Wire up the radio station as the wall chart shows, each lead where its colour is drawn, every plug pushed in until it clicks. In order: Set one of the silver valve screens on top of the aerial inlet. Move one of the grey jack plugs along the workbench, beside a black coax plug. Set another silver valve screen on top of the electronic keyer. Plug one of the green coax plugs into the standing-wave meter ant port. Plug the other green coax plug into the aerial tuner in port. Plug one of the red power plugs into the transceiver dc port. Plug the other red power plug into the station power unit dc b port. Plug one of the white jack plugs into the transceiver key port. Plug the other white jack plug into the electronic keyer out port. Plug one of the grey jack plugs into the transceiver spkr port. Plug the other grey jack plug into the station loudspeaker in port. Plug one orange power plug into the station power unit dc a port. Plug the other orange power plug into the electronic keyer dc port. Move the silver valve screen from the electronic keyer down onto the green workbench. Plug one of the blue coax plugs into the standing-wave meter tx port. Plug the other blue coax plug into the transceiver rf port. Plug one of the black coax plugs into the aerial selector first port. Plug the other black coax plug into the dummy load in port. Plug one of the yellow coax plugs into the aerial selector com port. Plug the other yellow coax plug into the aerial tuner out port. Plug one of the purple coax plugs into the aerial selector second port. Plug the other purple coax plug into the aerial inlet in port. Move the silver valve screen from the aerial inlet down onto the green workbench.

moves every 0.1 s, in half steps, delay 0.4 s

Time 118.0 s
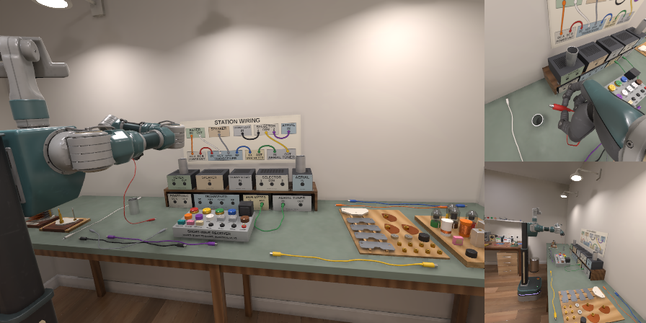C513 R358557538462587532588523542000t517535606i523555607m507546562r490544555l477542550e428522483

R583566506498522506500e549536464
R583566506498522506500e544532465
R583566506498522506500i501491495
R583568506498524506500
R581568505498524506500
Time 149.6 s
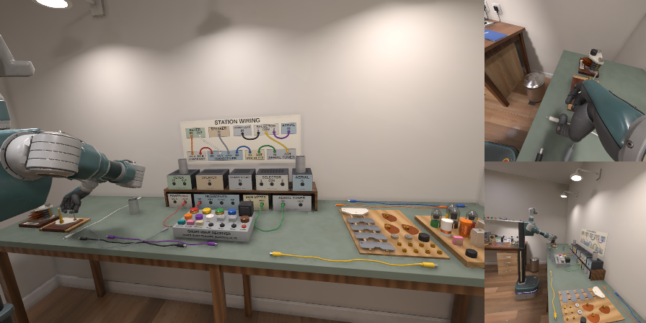C513 R287610501485589457406500533012t517527606i517566608m507543574r490540566l478539560e386558470

hold
hold
hold
R494518494507498498500
R488540487512492496500
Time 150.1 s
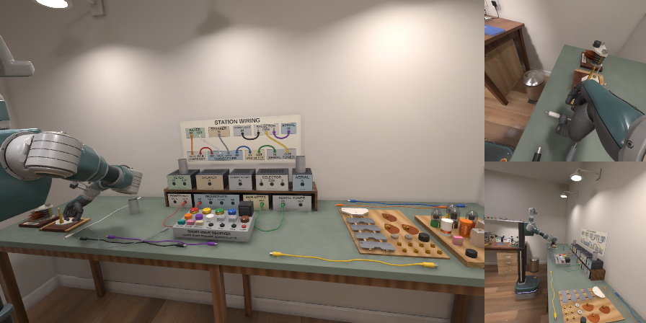C513 R287618502485589457406500533012t517527606i517566608m507543574r490540566l478539560e383563468

R483556483517488493500
R483558488519488494500e473512493
R491556490514492496500
R496546494507496498500
R501536498
R501526498
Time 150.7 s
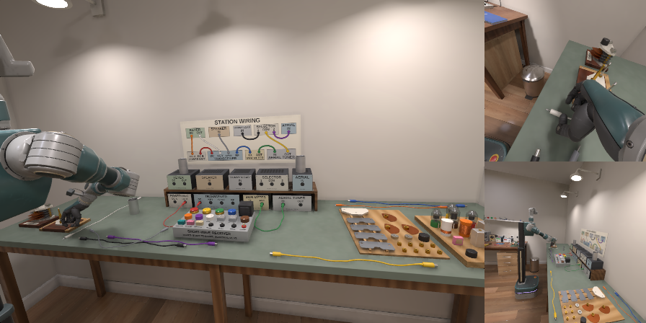C513 R285627500490593464404500528012t517527606i517566608m507543574r490540566l478539560e380565467

hold
R499504497
hold
hold
Rt500502501i500498501
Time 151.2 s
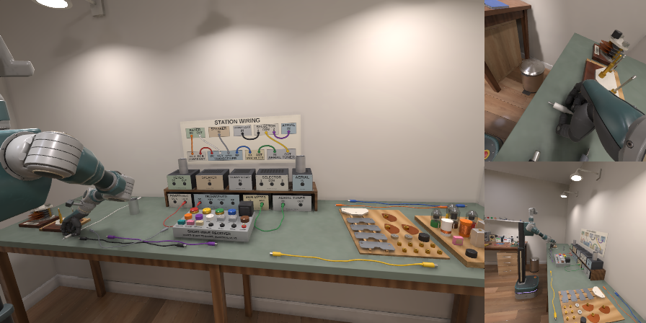C513 R284637499492595468403500525012t517527606i518566607m507543574r490540566l478539560e376569464

Rt500505500i500496500
Ri500495500
Rt500504500i501495500
Ri501495500
Ri501496500
Rt500502500i500496500
Rt500503500i499500500
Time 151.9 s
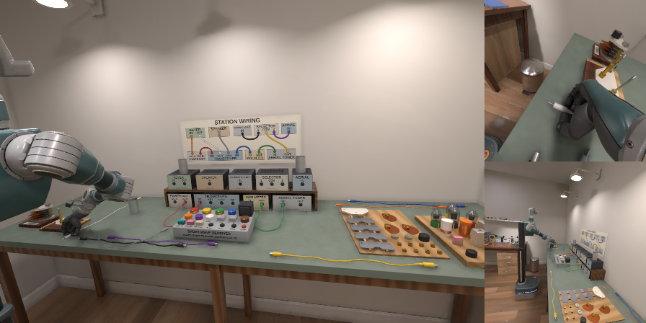C513 R284637499492595469403500525006t518531606i518562607m507543574r490540566l478539560e375569464

Rt501508496i501492496m500500499r500500499l501501499
Rt502517490i504484489m500500497r500500497l501500497
Rt503523484i505478483l501500497
Ri505479484m500500497r500500497l501500497
Rt503522486i505479485m500500497r500500497l501500497
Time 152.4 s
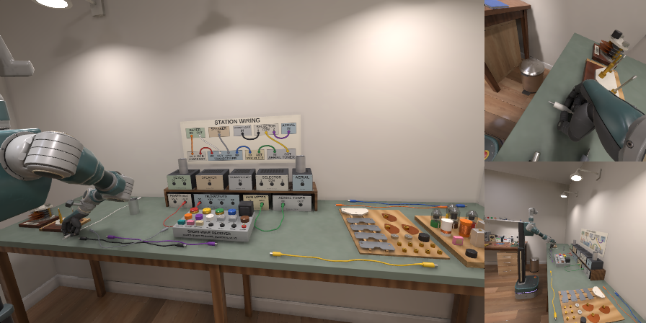C513 R284637499492595469403500525001t518534606i518557607m507543574r490540566l478539560e375569464

Rt502518490i504482489m500500497
Rt501514492i503484491m500500497r500500497l500500498
Rt502517490i504482489m500500497l500500498
Rt503520488i505480486m500500497r500501497l500500498
R501496498t503523484i505477482m500500497l500501498
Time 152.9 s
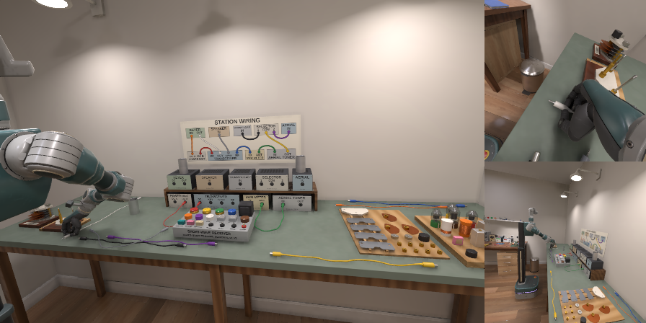C513 R284637499492595469403500525000t518537605i519556607m507543569r490540561l479539555e375569464

R504478495
R507456492500502500500t503522486i505478484m500501498r500501498
R515432486500510500500t502518490i504482488m500501498l500501499
R523416483501516498500t502514493i503485491m500501498r500501498l500501498
R529402478499520497500t502511494i503487492m500501498l500501499e575448522
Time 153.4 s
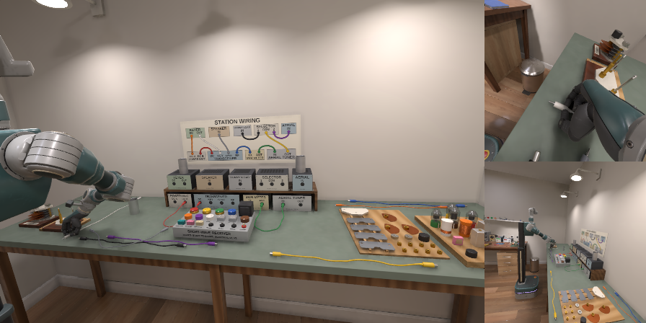C513 R284636499492595468403500525000t518536605i519556607m507543565r490541558l479540552e375569464

R530398475499522497500t502514492i503485490m500501499r499501499l500501499e573440522
R533396471499522497500t502517490i504483488r499502500l500501500
R534398470499522497500t503519488i505481486m500500501
R534396470499522497500t503522486i505479484
R537398468497522497500t504524484i506477482
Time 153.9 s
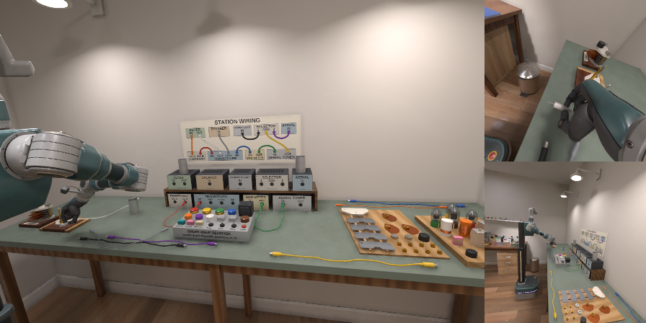C513 R290617496490595470407501536000t518536606i519556608m507545562r491542555l478541550e390561468

R537398468497522497500
R536398470497522497500e542438500
R534398470497522497500e539436499
R535398468496522499500e536436496
R537400468498522499500
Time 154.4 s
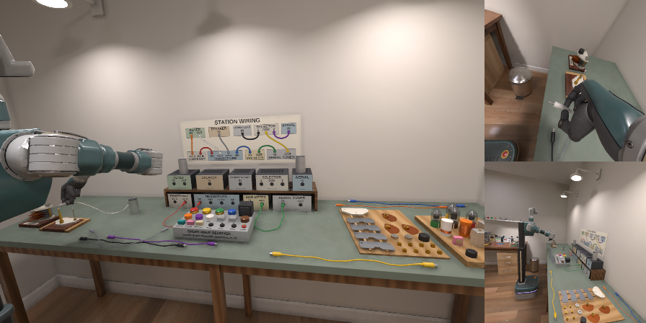C513 R299590489486595471415504553000t518536605i519556607m507545562r490543556l478542550e406547471

R537402468499522497500
R533410471497520497500
R526422473496518499500
R520438479496514499500
R516454484498510499500t503520487i505480485
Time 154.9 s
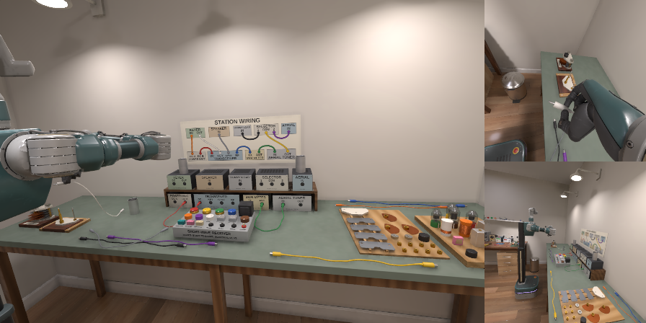C513 R309565481482595473428506569000t518536606i519556607m507545562r490543556l478542550e417531470

R508474490t502516491i504484489m500501498r500501498
Rt502512494i503487492l500501499
Rt501510495i502489493m500500499r500500499
Rm500499501l500500501
hold
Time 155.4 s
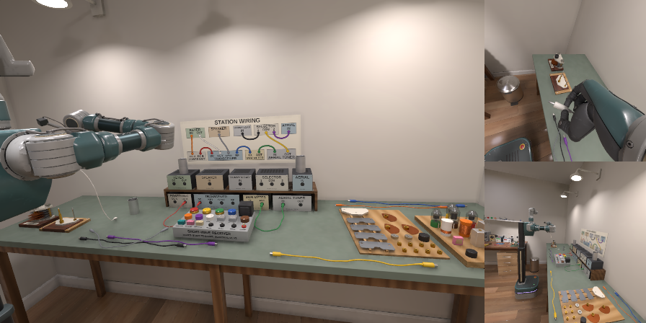C513 R316548476479594474438508578000t518536606i519556607m507545562r490543556l478542550e422519467

hold
R496500499
R494500498t504511494m500500501r500500501
hold
hold
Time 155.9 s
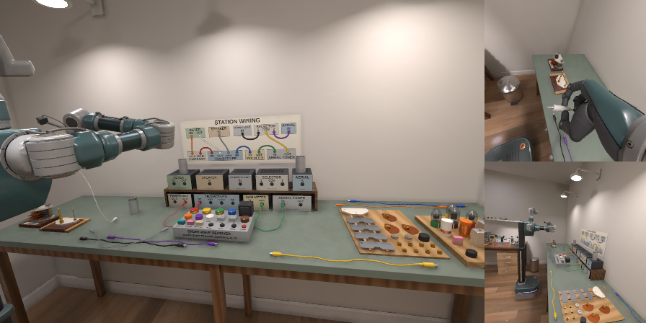C513 R316548476479594473437508578000t516535606i524555607m507545562r490544555l477543550e423519467

hold
hold
hold
B501499500
Rt505511494i497489493 B507495499
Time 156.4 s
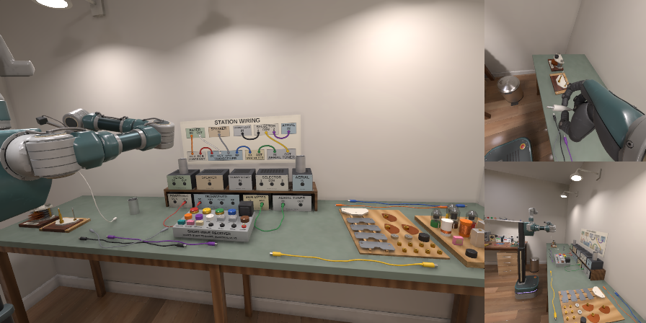C513 R316548476479594473437508578000t516535606i524555607m507545563r490543556l477542551e422519467

B519487498
B531479497
B538474496
B536475496
B527481497
B513490499
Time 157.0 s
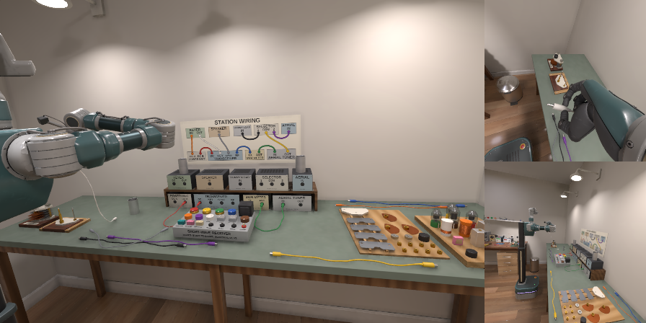C513 R317547477480594474438508578000t518535606i521555607m507545563r490543556l477542551e425519469

hold
hold
hold
hold
hold
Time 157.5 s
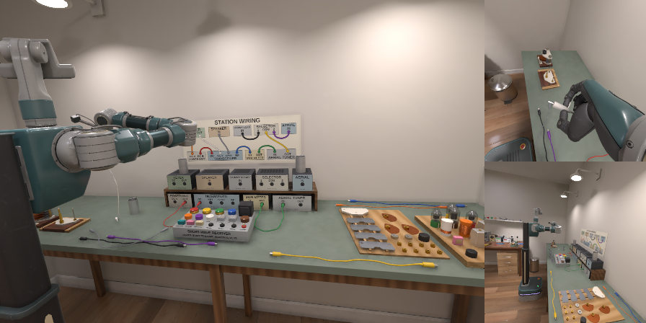C513 R334548493478594473438508578000t519535606i521555608m507545563r490543556l477542551e439519482

hold
hold
hold
hold
hold
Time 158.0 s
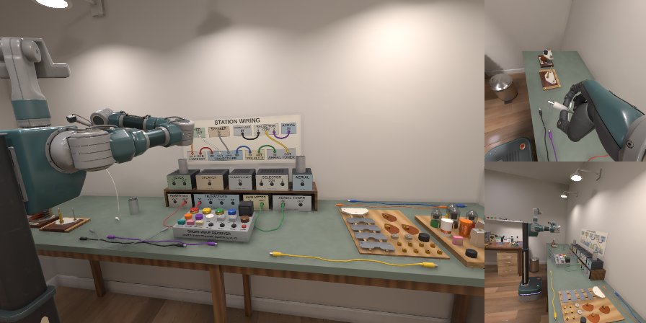C513 R332548491479594474438508578000t519535606i521555608m507545563r490543556l477542551e439519481

R520500505498510499500
R544502513498522499500
R569504522496534499500
R582508525494542498500
R594510529494548498500
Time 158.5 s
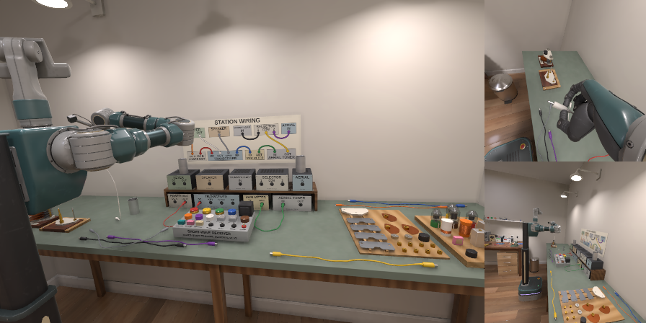C513 R332548491479594474438508578000t519535606i521555608m507545563r490543556l477542551e439519481

R599512533494550498500
R603516534494552498500
R603520534492552499500e559502436
R601524533492552499500e551506440
R599524533494552498500e543508443
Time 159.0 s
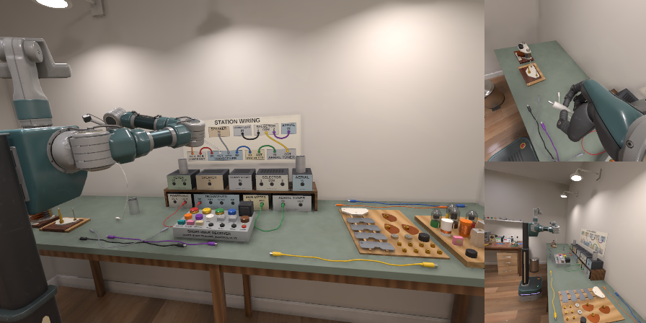C513 R350549497472593477465512593000t519535606i521555608m507545563r490543556l477542551e452519472

R597530532494552498500t503514493i501487491e538514448
R596532534494552500500t503517491i502484489l501499500e532512452
R596536536492552499500t502513493i501488492
R594542535492552499500t501511495i502490494
R592548533494552500500t501512494i502489493
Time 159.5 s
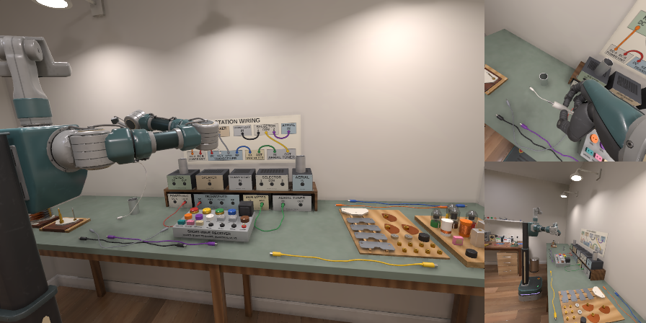C513 R376555507464592486509519598000t519535606i521555608m507545563r490543556l477542551e466521456

R589550531494552500500
R586556533493552502500t501511495
R582560533495552502500t502514493i500486490
R578566532497552503500t502513493e504518489
R574570530497552503500t502514492
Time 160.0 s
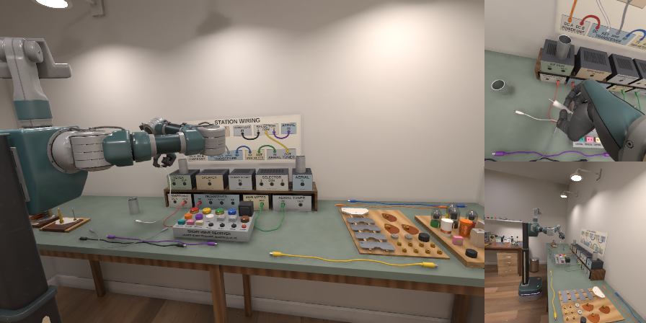C513 R401565517460592497552525582000t520535606i520556608m507545563r490543556l478542551e472525446

R570574531498552506500t502516491i503485490
R563580531498552506500t502519489i504483488
R558586529498552506500t502521487i505481485
R551590529498552506500t502523485i505479483
R543592528500552506500t503524484i506478482e481534523
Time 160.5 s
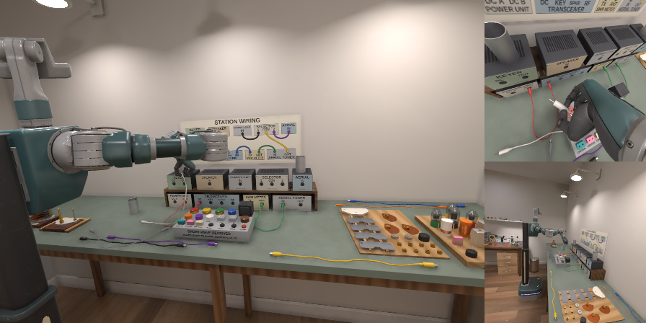C513 R422581526459590511582531549000t520535606i519555607m507545563r490543556l478542551e473530443

R537592528501552504500
R529586525501548504500t502523484
R519578524501540504500
R512560521503528503500
R507544517502518501500
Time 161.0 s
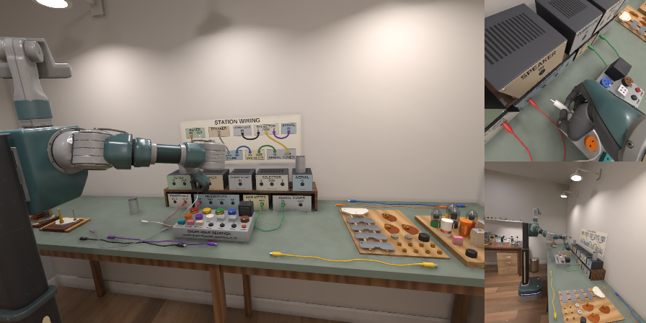C513 R437604535462588528593537507000t520536606i519556607m507545563r490543556l478542551e470539447

R503522510t501521486i505479483
Rt501517490i505482487m500500499r500500499l500501499
R498498499t500513493i503485490m500501498r500501498
R499498497500500500500t499509496i502489493r500501499
R498498499m499500500
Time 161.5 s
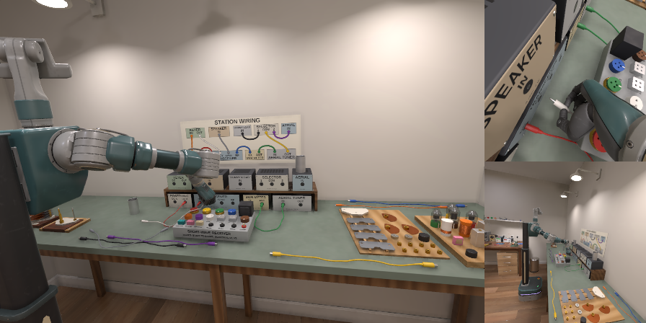C513 R443623542470587539589540478000t521537605i519556607m507545563r490543556l478542551e463549454

Rt500510495i501488492m500499501r500500501
hold
hold
hold
hold
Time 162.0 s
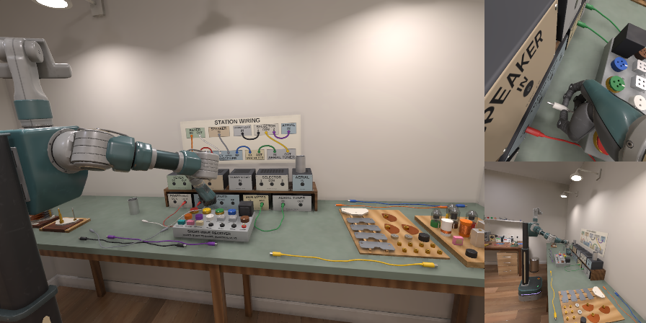C513 R443623542470587539589540478000t518535606i524555608m507546561r490544555l478543550e463549454

hold
R498500499
R499516504502498501500
R497532508504494499500
R500536513504494499500
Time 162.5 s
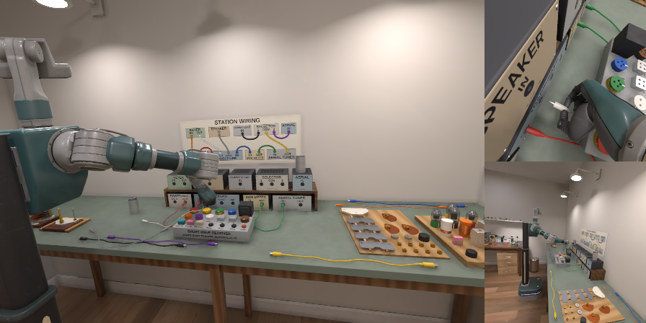C513 R443623542470587539589540478000t519535606i519555607m507545562r490544555l478543550e463549454

R498526516503496499500
R501512515e486504514
R500504511e492496512
R499498508
R498496506
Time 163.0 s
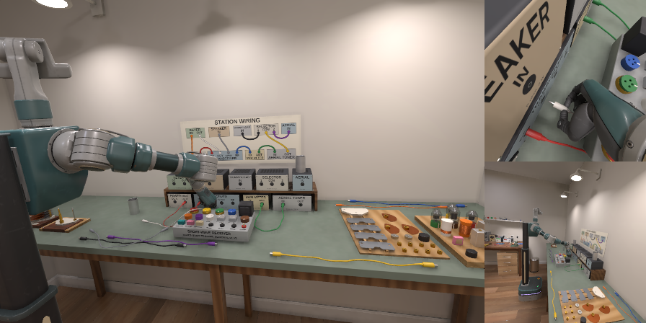C513 R443629544469586540589541481000t519535606i519555607m507545562r490544555l478543550e461552454

R498496506
R499496504
hold
R497496501
hold
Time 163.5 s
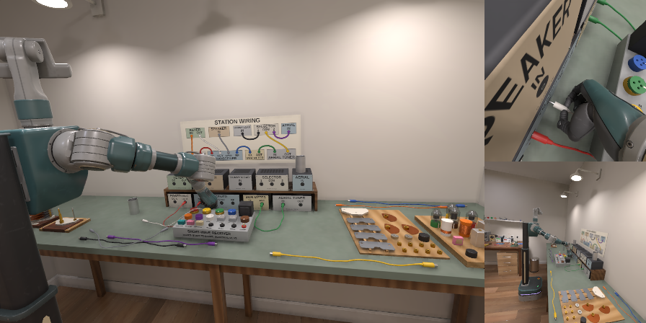C513 R444630547469586540589541482000t519535606i519555607m507545562r490544555l478543550e459552457

Rt502512494m500500501r500499500l501499501
Rt501515492i503486490
Rt502518490i504483488
R498498499t502520488i504481486
R497498501t503524483i505477481
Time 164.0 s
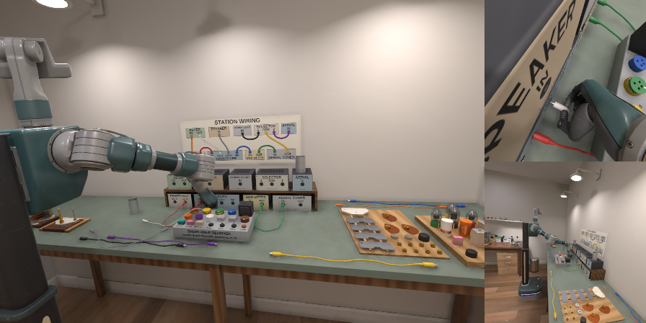C513 R444630548469586540589541482000t519535606i519555607m507545562r490544555l478543550e459552458

R498496506t503526482i506476479
R499496510t503527481i506475478
R498494512
R499494510
R499492515
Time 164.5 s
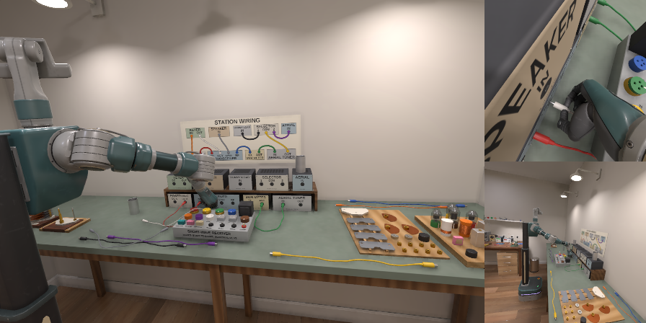C513 R444630548469586540589541481000t519536606i519556608m507545563r490543556l478542551e459552458

R498494516
R498492516
R497492516502498501500
hold
Rt505525482
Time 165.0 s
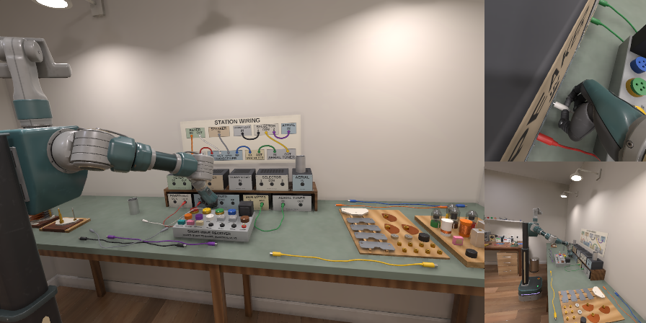C513 R444630550469587539589541481000t517537606i519556608m507545563r490543556l478542551e457552459

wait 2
R499498504t503515491i504483489
R500500500t500501499i500498499
R500500500t500499500i500501500
Rt500499500i500502500
Rt500498500i500501500
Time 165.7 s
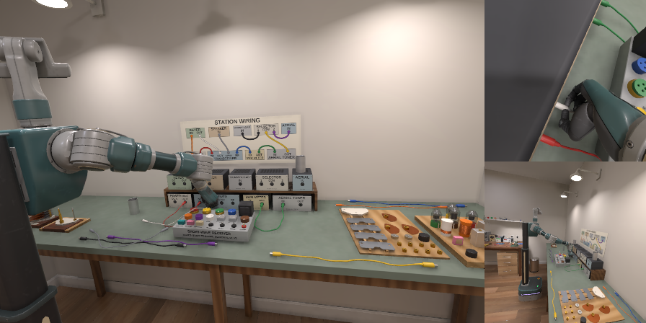C513 R444629551469586539589541481000t517537606i518557608m507545563r490543556l478542551e456552460

Ri500502500
Rt500493502i499507500m500499504r500499502l500499501
Rt501493501i499507499m500498507r500498506l500498505
Rt500496500i499504499m500498507r500499505l500499504
Rt501500500m500500506r500499503l501498504
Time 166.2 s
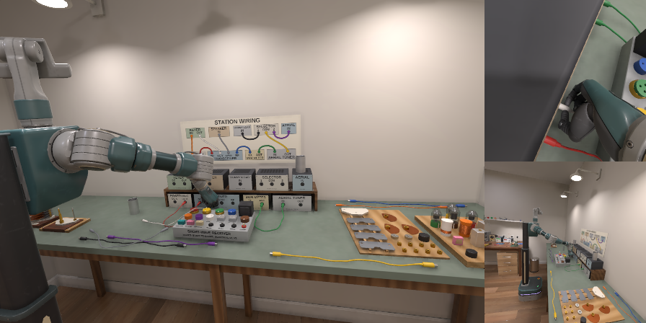C513 R444629551468586540589541482002t517535606i518559608m507545563r490543556l478542551e457552460

R499498496t500501500i500499500m500501505r500498504l501499504
Rl501499504
Rl500501503
R499498497r500500502l500500501
Rl500500501
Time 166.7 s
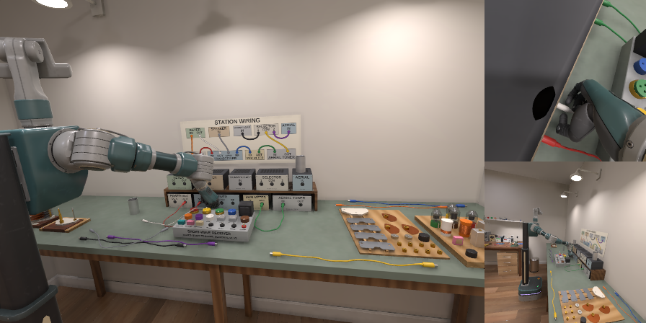C513 R444630551468586540589541482011t517528606i517566607m507543571r490541561l478540555e457552460

Rr500501501
R493484491501496498500t500499500i500501500
R483462481499490496500
R464446470501480492500
R439448463502468488500
R418454462503458484500e517478487
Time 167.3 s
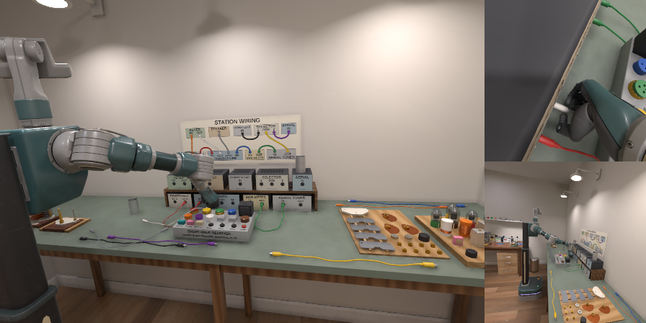C513 R445629550468586540589541482010t517529606i517565607m507544574r491540565l479539560e457552459

R409460464505454485500e513478492
R406466465505456485500
R407472463507456486500
R404478464509456486500
R403490463510454489500
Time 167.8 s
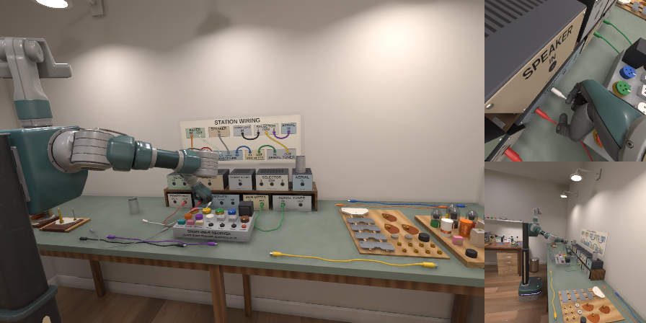C513 R434619543468588534594534503012t517528606i517566607m507544574r490540566l479539560e463547455

R401504463510454489500e490508509
R403516462510454489500e487512512
R404522464512456489500e485516514
R405526462513454492500
R409528464513456494500
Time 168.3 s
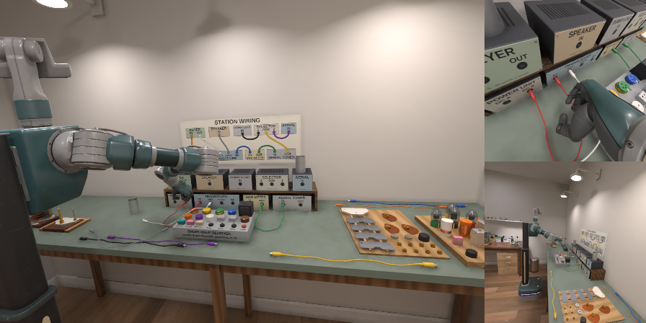C513 R410612534466590528589520541012t517528606i517566607m507544574r490540566l479539560e463546455

R415528466513458494500
R425524471512464496500e481522510
R442518477510472497500e487514508
R462512487506482500500e492506506
R482506491e498504499
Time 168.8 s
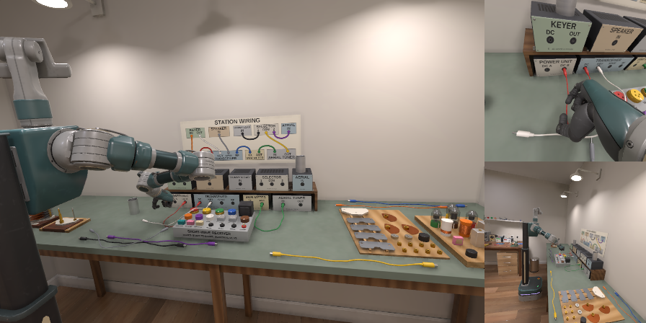C513 R386618524464590524566507575012t517528606i517566607m507544574r490540566l479539560e459551458

hold
hold
hold
hold
hold
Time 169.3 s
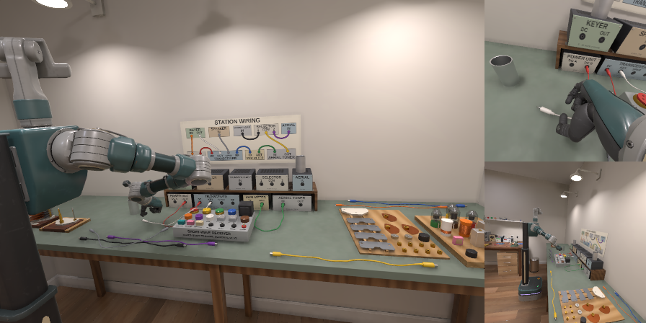C513 R373622519460589522549500587012t517528606i518566607m507544574r490540566l479539560e455555460

R497500503501500498500
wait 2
R498498499
hold
R496500501
R487514506
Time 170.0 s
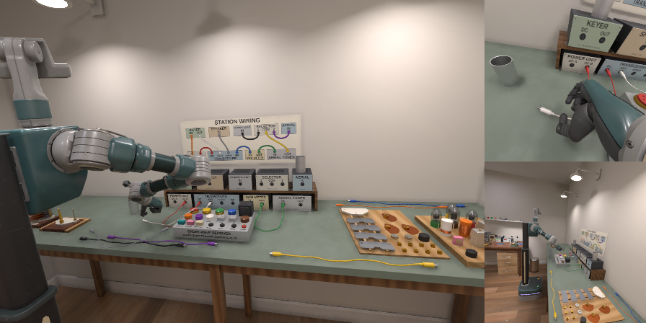C513 R374622520461589522549500587012t517528606i517566607m507544574r490540566l479539560e455555460

R474528514500502500500
R468538518
R468544518500502500500
R476542515e470524513
R482538509e476518508
R490530505e484514503
R494522500e490512499
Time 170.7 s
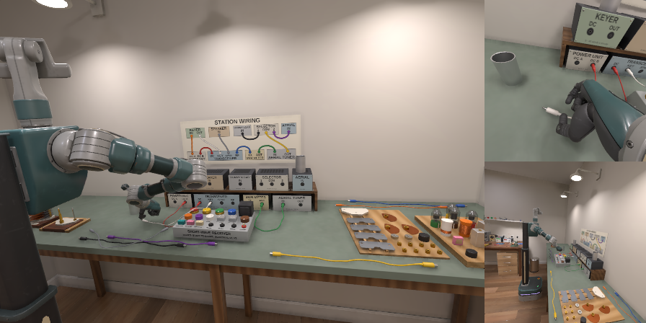C513 R369628523461589522550500587012t517528606i517566607m507544574r490540566l479539560e450559463

R496512499e496506501
hold
hold
hold
hold
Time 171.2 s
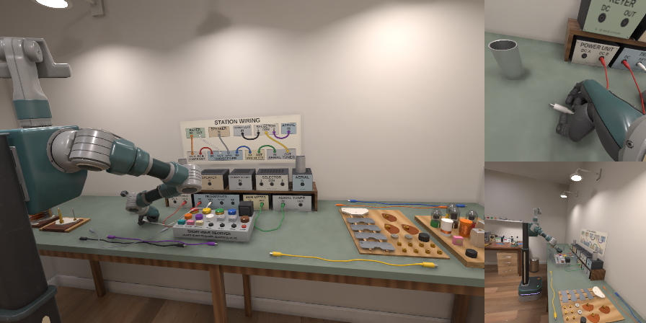C513 R366636525461589522550500587012t517528606i517566607m507544574r490540566l479539560e444564464

R499500497
R499502497
R499504497
R498504499t500503500i500498500
Rt500505500i500495500
hold
Ri501495500
Ri501495500
